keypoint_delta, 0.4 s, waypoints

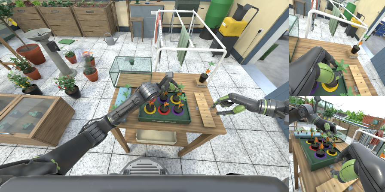R 343 428 256, -57 82 2, -53 -39 75, 10, tips 15 29 124, 15 65 125, 6 43 74, -10 40 66, -21 39 59. L 187 420 381, 84 55 -1, 1 -3 -100, 0, tips 15 -37 125, 16 -57 126, 7 -44 66, -10 -41 59, -22 -41 54. Base. Head 0 52. Camera 549, 0 78 62, 100 0 0

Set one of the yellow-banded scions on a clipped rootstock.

R500500500498498503503502496t500499500i500500500m500500500r500500500l500500500 L500498500500500500500500500t501493498i501505499m500500500r500501502l501501501 B500500500 E500500
